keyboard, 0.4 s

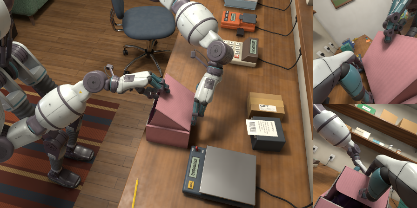R 19 809 771, 73 68 -1, 67 -73 -15, 24, tips 21 26 153, 22 87 155, 9 54 89. L 162 890 744, -16 98 -7, 23 11 97, 65, tips 21 0 153, 21 -116 155, 9 -54 93. Base. Camera 1743, 0 75 66, 100 0 0

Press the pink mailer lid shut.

R> a2 f5 l1 index 0 3 1 middle 0 0 -1 L> thumb 0 0 1
